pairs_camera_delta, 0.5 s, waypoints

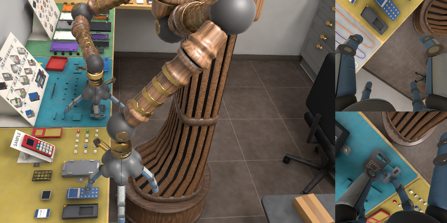R -341 8 1638, -9 76 64, 10 65 -75, 12, tips 0 -16 179, 146 0 158, 0 16 179, -145 0 158. L -151 257 1103, -8 76 64, -9 -65 75, 195, tips 0 110 179, 110 0 179, 0 -110 179, -110 0 179. Base. Camera 1937, 9 -76 -64

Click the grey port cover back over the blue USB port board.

R: position x=+0 y=+1 z=+0 grip=-12 thumb thumb_x=+0 thumb_y=+9 thumb_z=+0 index index_x=+0 index_y=+0 index_z=+0 middle middle_x=+0 middle_y=-9 middle_z=+0 ring ring_x=+0 ring_y=+0 ring_z=+0 | L: position x=+0 y=+0 z=+0 rotation rx=+0.0 ry=+0.0 rz=+0.0 | base forward=+0 left=+0 turn_left=+0.0
